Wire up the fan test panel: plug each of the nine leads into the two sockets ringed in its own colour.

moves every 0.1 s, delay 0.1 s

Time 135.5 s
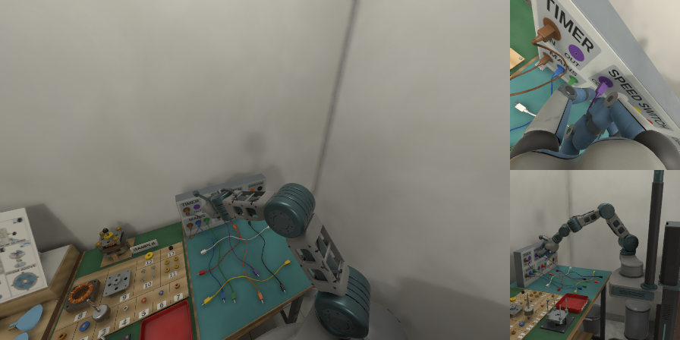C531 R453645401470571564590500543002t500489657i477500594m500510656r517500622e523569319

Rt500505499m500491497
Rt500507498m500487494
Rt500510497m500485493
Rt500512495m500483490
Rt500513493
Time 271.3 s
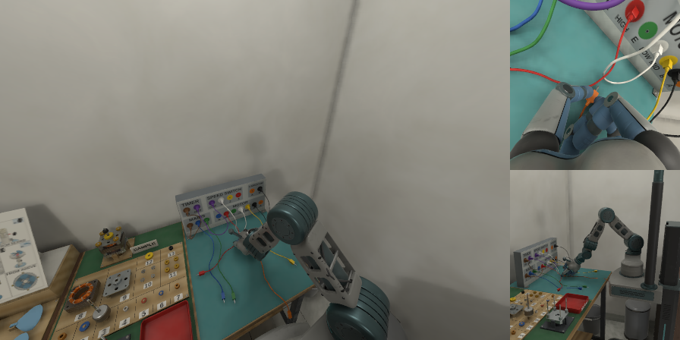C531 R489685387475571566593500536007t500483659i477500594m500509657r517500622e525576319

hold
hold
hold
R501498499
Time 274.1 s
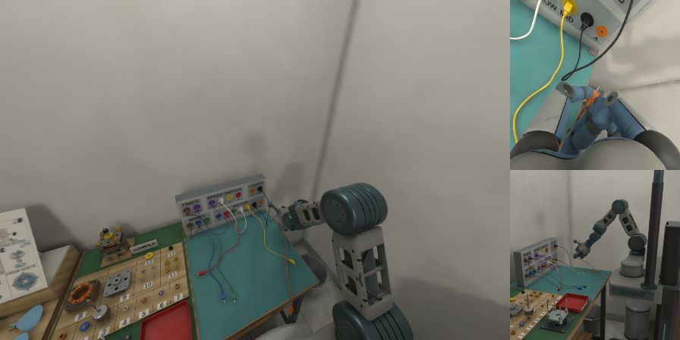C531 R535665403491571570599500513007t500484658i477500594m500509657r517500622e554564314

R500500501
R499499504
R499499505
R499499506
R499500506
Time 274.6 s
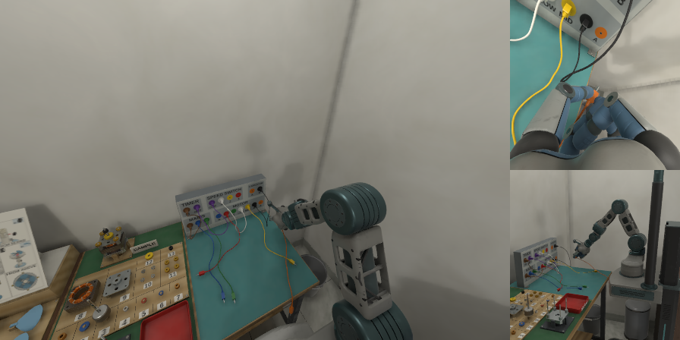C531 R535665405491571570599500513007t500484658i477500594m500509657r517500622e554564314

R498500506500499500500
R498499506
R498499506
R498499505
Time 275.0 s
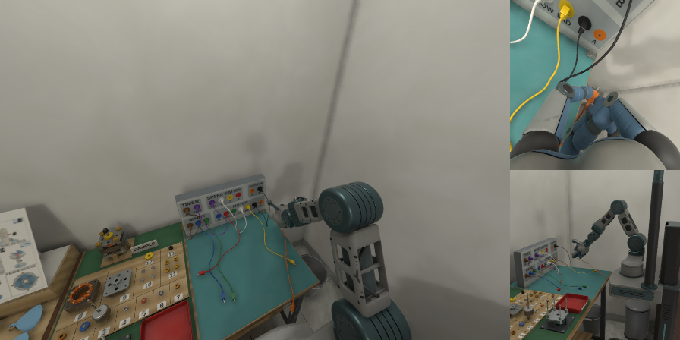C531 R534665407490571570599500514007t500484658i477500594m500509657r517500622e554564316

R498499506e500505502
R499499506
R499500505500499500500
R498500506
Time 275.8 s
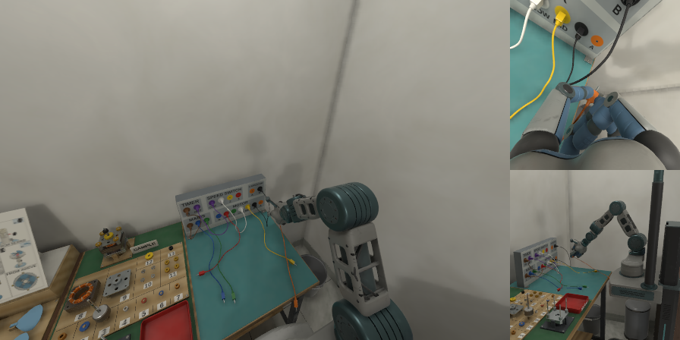C531 R533664412489571570599500515007t500484658i477500594m500509657r517500622e554566318

R498500505500499500500
R498500505
R498500505500499500500
R498500506500499500500
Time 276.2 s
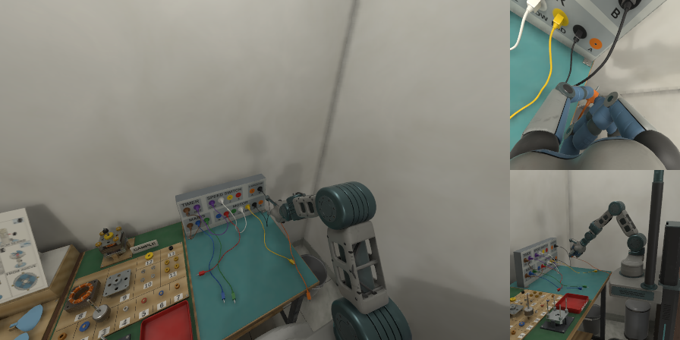C531 R532664414488571570599500517007t500484658i477500594m500509657r517500622e554567320

R498500506500499500500
R498500506
R499500506500499500500
R499499506
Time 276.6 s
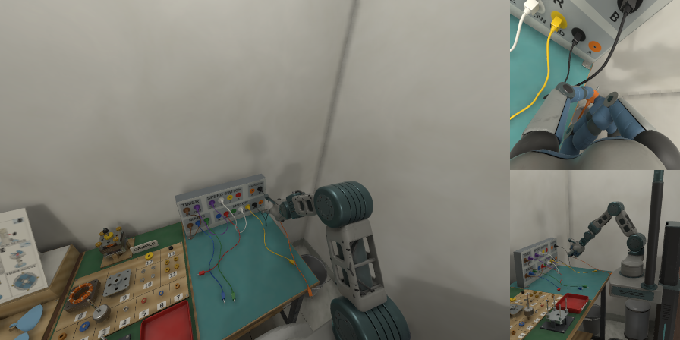C531 R532664417487571569598500518007t500484658i477500594m500509657r517500622e553568322

R498499506500499500500
R498500506
R498500506500499500500
hold
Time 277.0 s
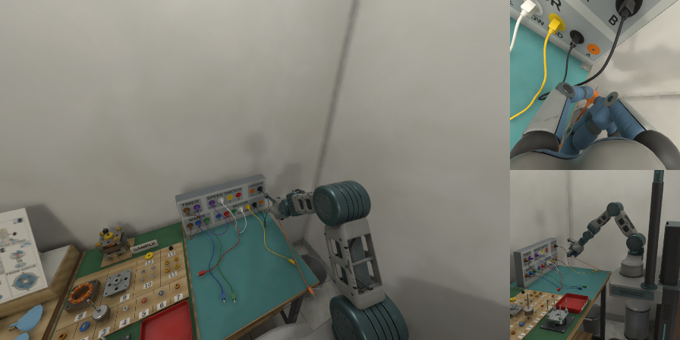C531 R531664419487571569598500519007t500484658i477500594m500509657r517500622e553568323

hold
hold
R500500500
hold
R502497501
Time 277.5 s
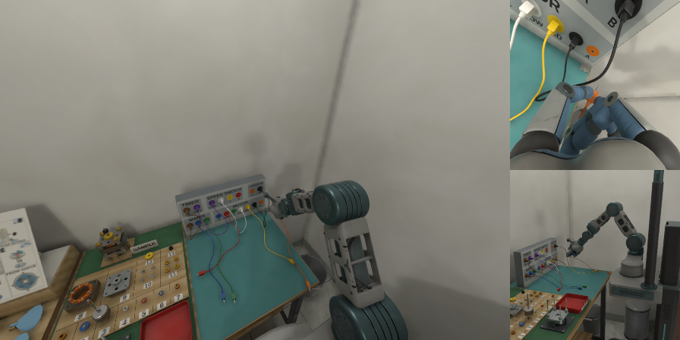C531 R531664420486571569598500520007t500484658i477500594m500509657r517500622e553569324

R506492502500501500500
R512487504500502500500
R516484505500503500500
R520483509500504500500
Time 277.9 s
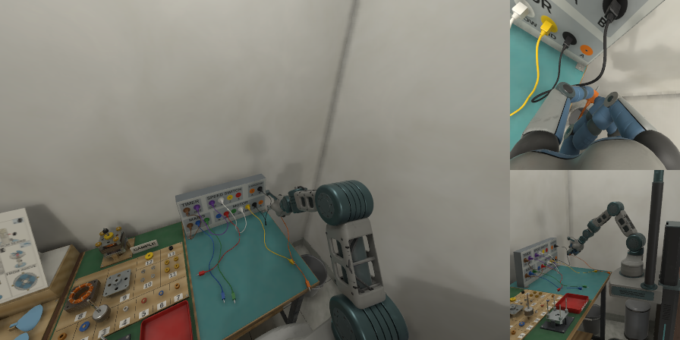C531 R534661421488571569598500518007t500484658i477500594m500509657r517500622e555568323

R523486513500505500500
R521494518
R516503519500502500500
R506512518500500500500
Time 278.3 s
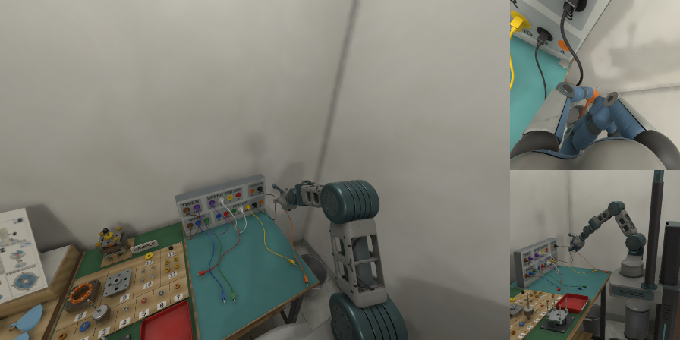C531 R543656427491571570599500513007t500484658i477500594m500509657r517500622e558567323

R497517516501497500500
R485519512501493500500
R478517507500490500500
R471512501500487500500
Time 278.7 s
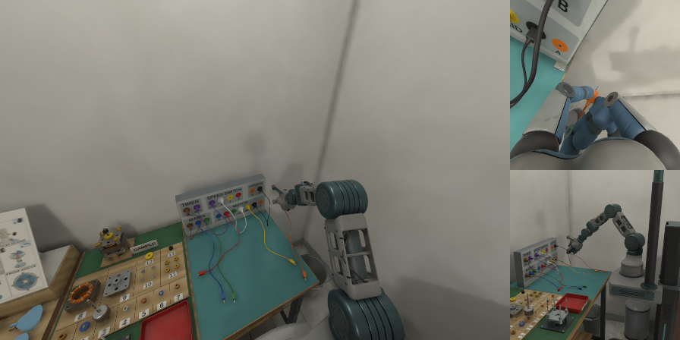C531 R540663433487571569598500519007t500484658i477500594m500509657r517500622e557572331

R467508498500486500500e497509506
R466506497500486500500
R468505497500488500500
R472505499500490500500
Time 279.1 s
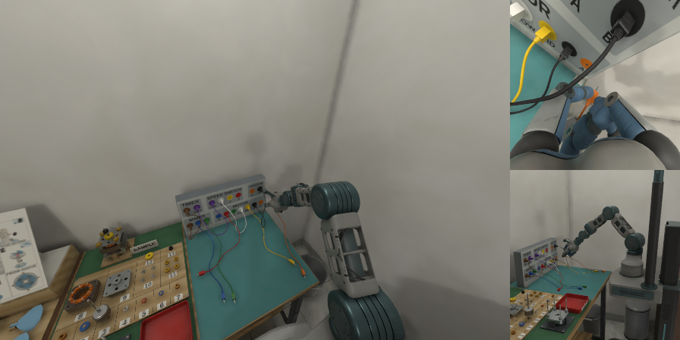C531 R526667432474571565593500537007t500484658i477500594m500509657r517500622e556576334

R477504501500493501500
R484503501500495501500
R490503501
hold
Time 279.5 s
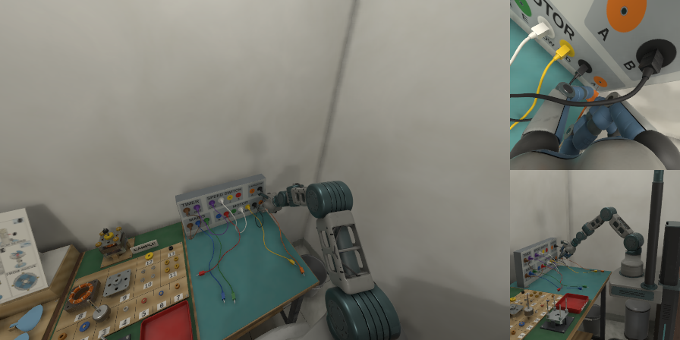C531 R518669432467571563589500546007t500484658i477500594m500509657r517500622e553577337

R498500500
hold
hold
hold
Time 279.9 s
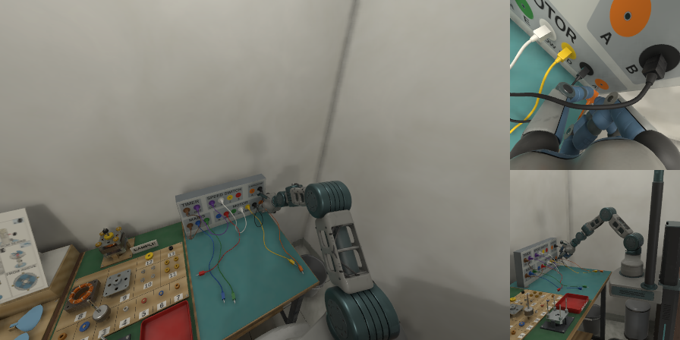C531 R517669433467571563589500546007t500484658i477500594m500509657r517500622e553578338

R499499503500501500500
R498499506500503499500
R497499507
R497500505
R499500503500501500500
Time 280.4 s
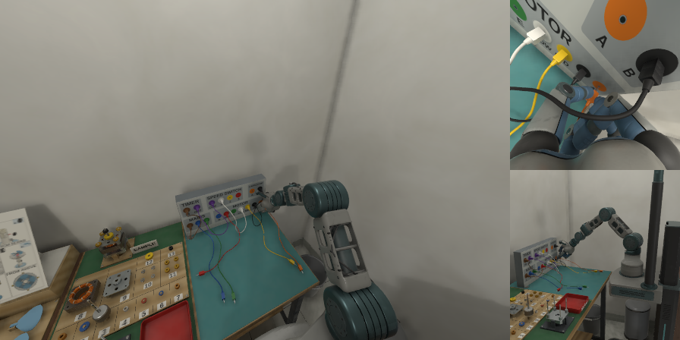C531 R516668434469571563590500544007t500484658i477500594m500509657r517500622e551578338

hold
hold
hold
hold
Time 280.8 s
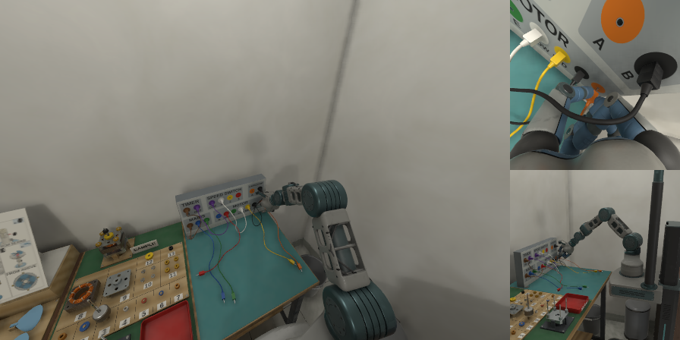C531 R516668435470571564590500543007t500484658i477500594m500509657r517500622e551578339

R498501504
R496502508
R496502507
R497501504t500501500m500498499
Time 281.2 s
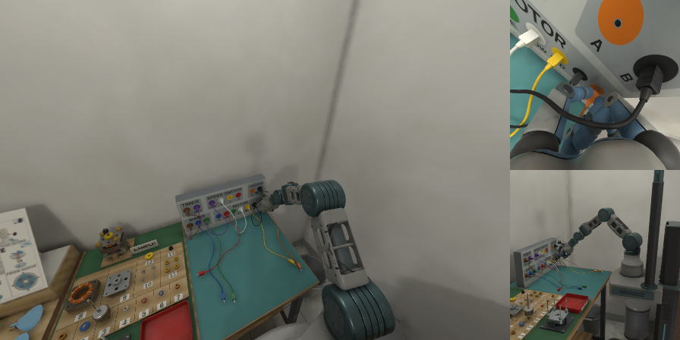C531 R515669437470571564590500543006t500484658i477500594m500509657r517500622e550579340

Rm500496498
Rt500502499m500494497
Rt500503498m500492496
Rt500505496m500490494
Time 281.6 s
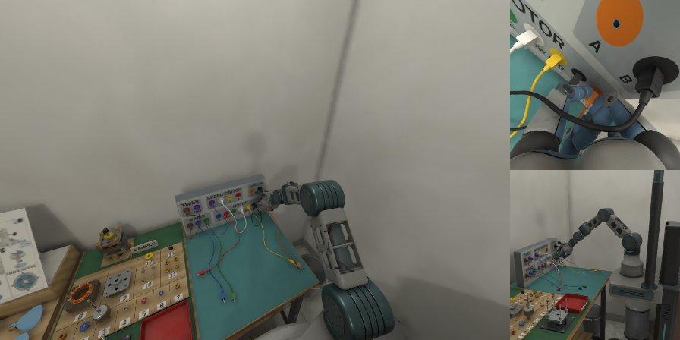C531 R515669437470571564590500543008t500483658i477500594m500509657r517500622e550579341

Rt500492498m500508500
Rt500487498
Rt500484500m500508500
Rt500496502m500508501
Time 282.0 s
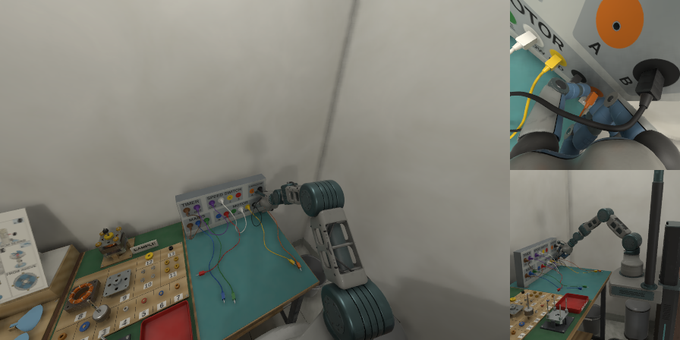C531 R515669437470571564590500543023t500473656i477500594m500515657r517500622e550579341

Rt500505503m500503501
Rt500511503
Rt500511502m500499500
Rt500504500
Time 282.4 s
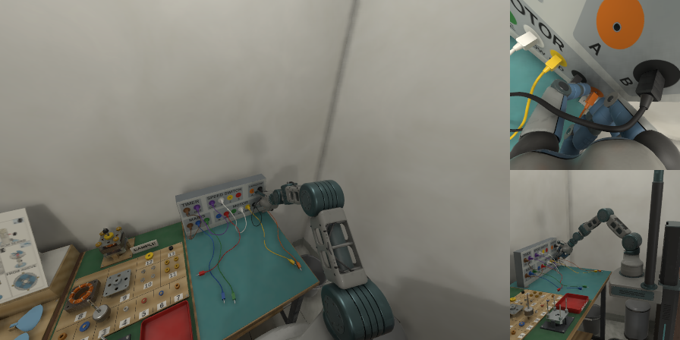C531 R515669437470571564590500543022t500478659i477500594m500519658r517500622e550579341

Rt500499499
Rt500497498
Rt500497499
hold
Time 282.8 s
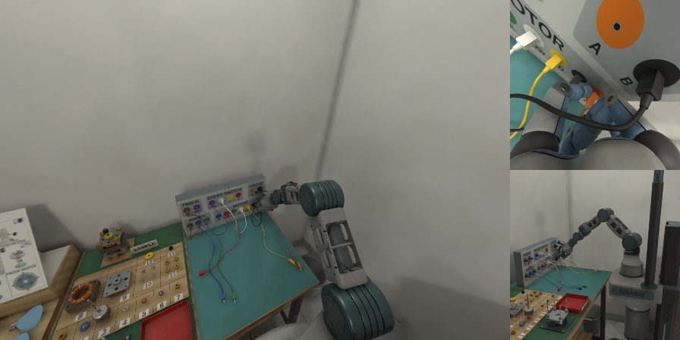C531 R515669437470571564590500543020t500479658i477500594m500519657r517500622e550579341

hold
R501501497
R502502494
R503503490
R503504488
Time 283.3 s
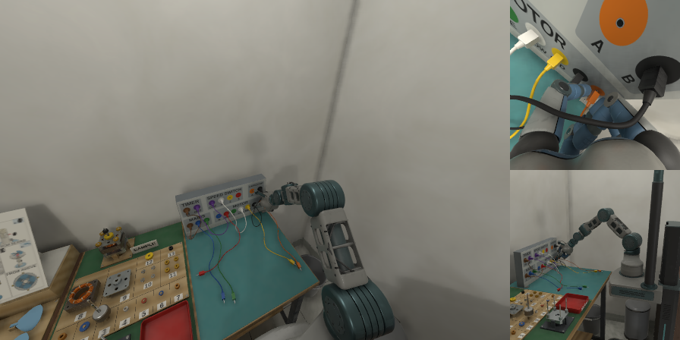C531 R515670436470571564590500543022t500478658i477500594m500519657r517500622e550579340

R503504489
R503503492
hold
hold
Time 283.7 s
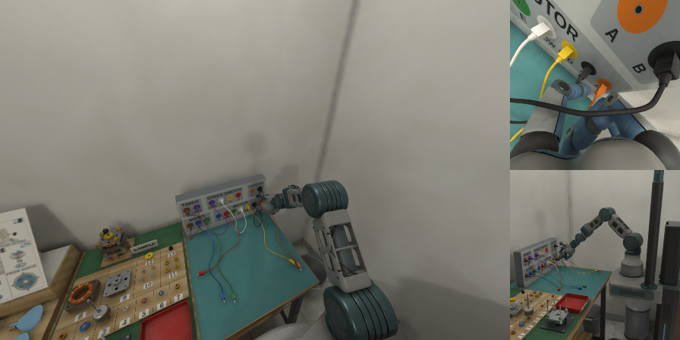C531 R516671432470571564590500543022t500478658i477500594m500519657r517500622e551578338

hold
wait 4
Rt500514499m500491499
hold
Rm500490498
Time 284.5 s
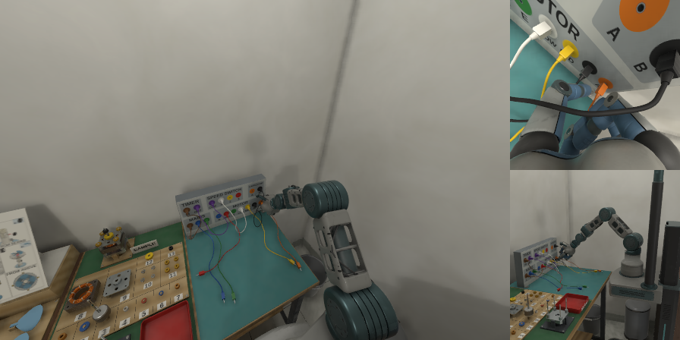C531 R516671432470571564590500543017t500481658i477500594m500517657r517500622e551578338

R501500500m500493498
Rt500504498m500490496
Rt500506497m500487495
Rt500508496m500486494
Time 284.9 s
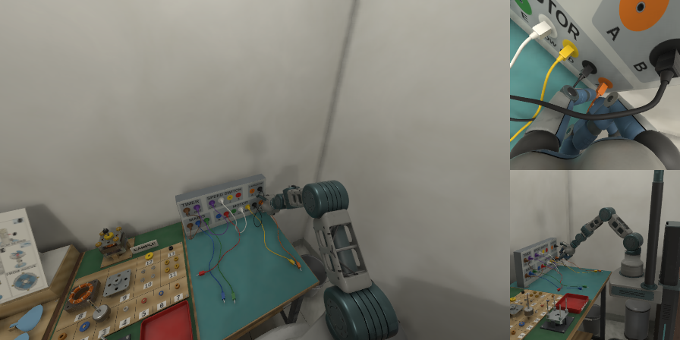C531 R517671432470571564590500543001t500490658i477500594m500510657r517500622e551578338

Rt500510495m500484492
Rt500512494m500483490
Rt500515492
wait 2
R498498503
R496497507
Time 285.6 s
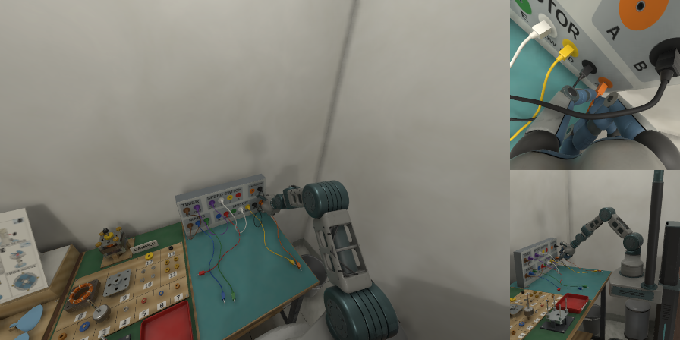C531 R517671432470571564590500543000t500490658i477500594m500509657r517500622e551578338

R494498510
R493498513501500501500t500503498m500496496
R493499513t500505497m500494496
R493498515t500506496m500492495
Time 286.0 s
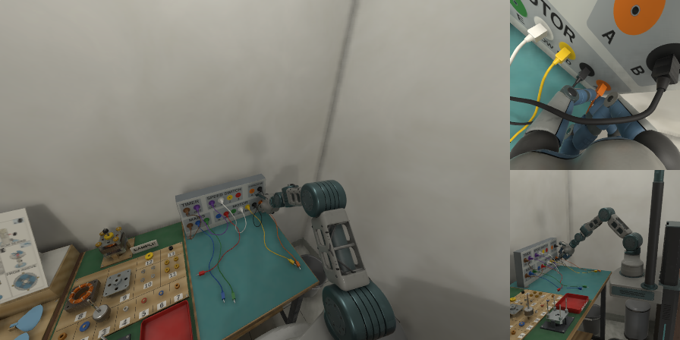C531 R515671434470571563590500543001t500490658i477500594m500510657r517500622e550578340

R494499512t500509495m500488492
Rt500511495m500485491
Rt500513494m500484490
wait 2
Rt500488499m500508500
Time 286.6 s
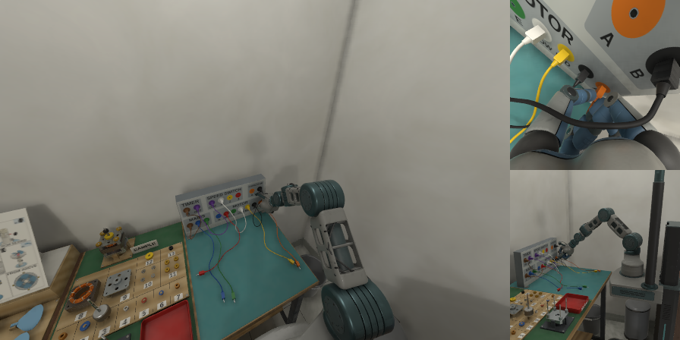C531 R515671435470572563590501543000t500491657i477500594m500510656r517500622e550579341

Rt500489498
Rt500489498m500508500
Rt500490499m500508499
Rt500493503m500503500
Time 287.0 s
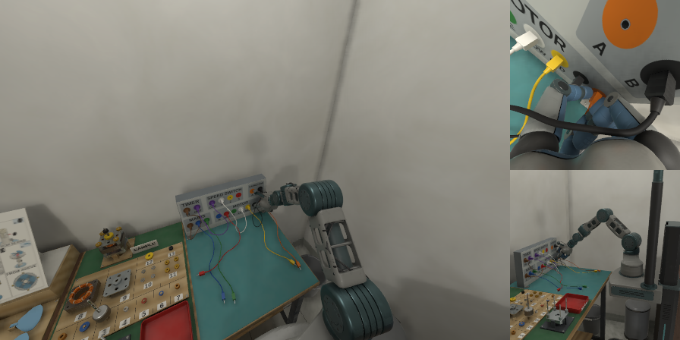C531 R514670437469571564590500543017t500481654i477500594m500517655r517500622e550580341

Rt500494506m500501500
Rt500502505m500498501
R498501499t500505504
Rt500505503
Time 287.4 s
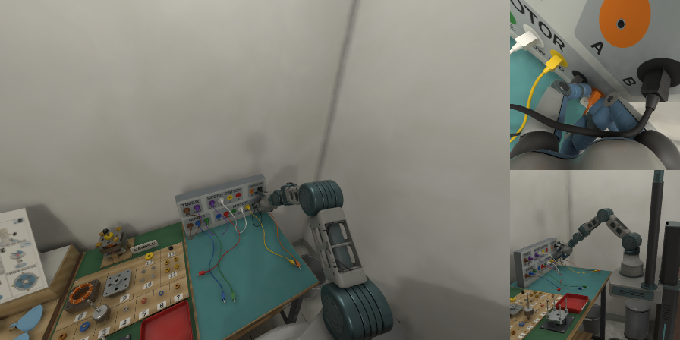C531 R514670437469570564590500543021t500479658i477500594m500519656r517500622e550580342

Rt500504501m500499500
Rt500501498
Rt500494497
Rt500489498
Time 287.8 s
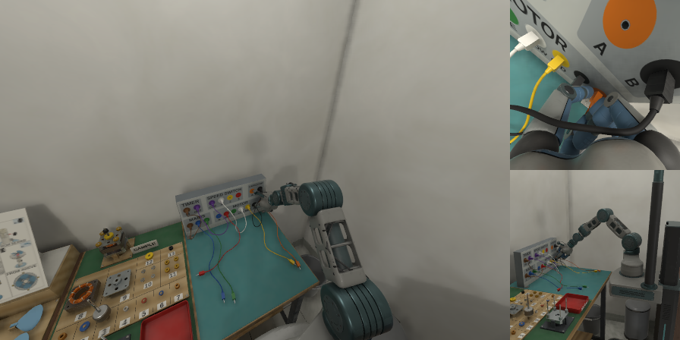C531 R514670437469571564590501543016t500483659i477500594m500518656r517500622e549580341

Rt500494497
Rt500496498
Rt500499500
R499500499t500501503
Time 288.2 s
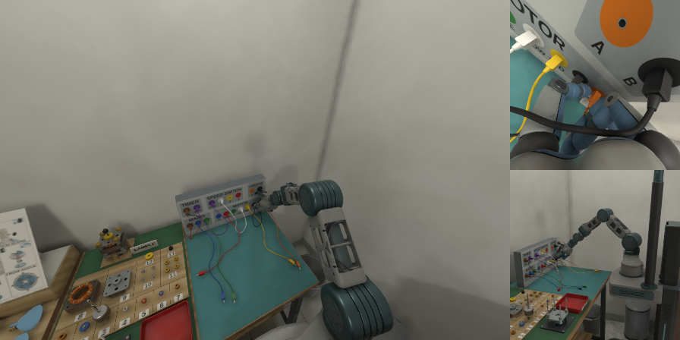C531 R514670437469570564590500543021t500478655i477500594m500518656r517500622e549580341

R500497498t500502505
R501492496t500505504
R503484492t500502503
R506477488t500499500m500500501
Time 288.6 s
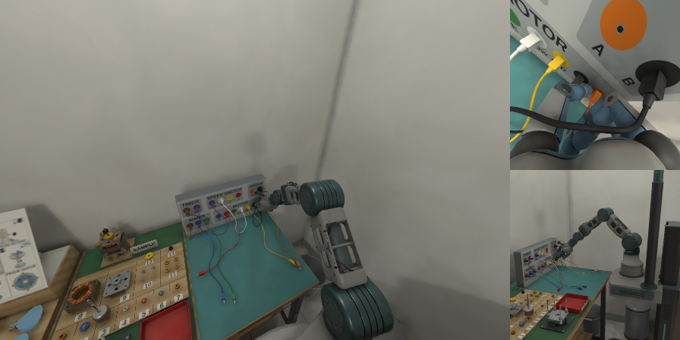C531 R514668436469571564590500543018t500481660i477500594m500518656r517500622e550579340

R509471481t500497498
R512467475
R515465470m500500501
R516466466
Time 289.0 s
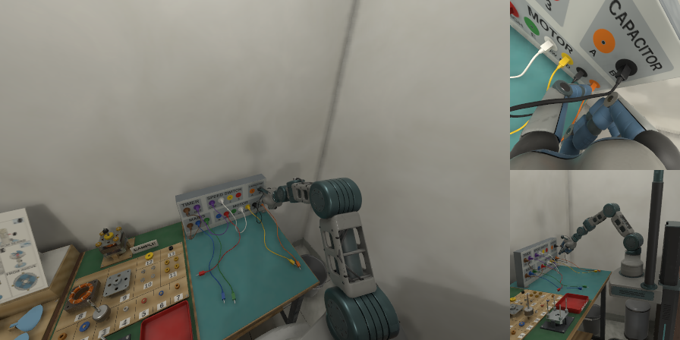C531 R518656428469570564590500543021t500479658i477500594m500518657r517500622e553571331

R516467465
R515468466499499500500
R509480479
R503493493
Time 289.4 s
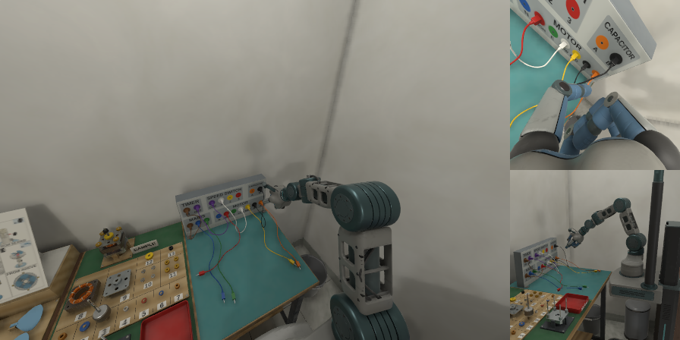C531 R525642414469570564590500543021t500478658i477500594m500518657r517500622e559561313

hold
hold
hold
hold
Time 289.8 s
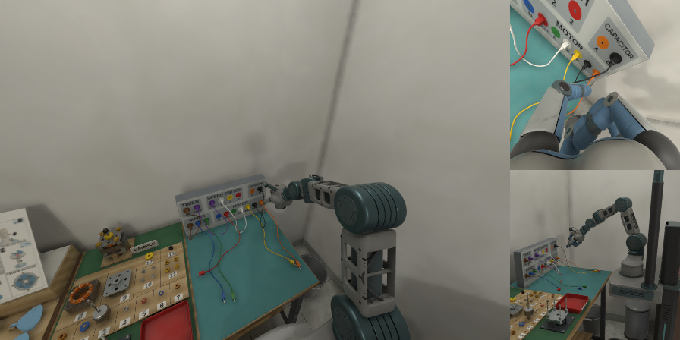C531 R525642413469571563590500544021t500478658i477500594m500518657r517500622e560561311

R501499498
R503491488499496499500
R504484478497491498500
R500484475496485497500
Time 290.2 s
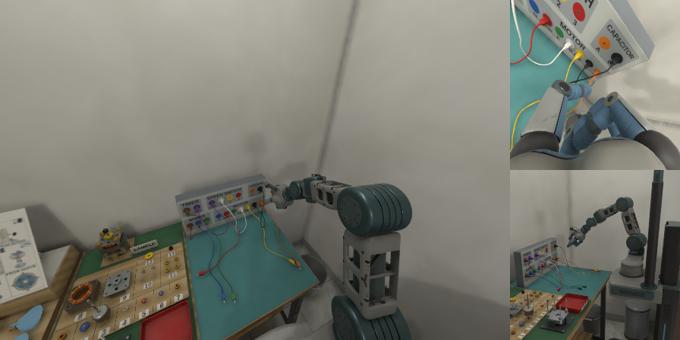C531 R526640410467572562588500547021t500478658i477500594m500518657r517500622e561560309

R493489477494480496500
R488495480493475495500
R485498481493472494500
R484499482494471493500
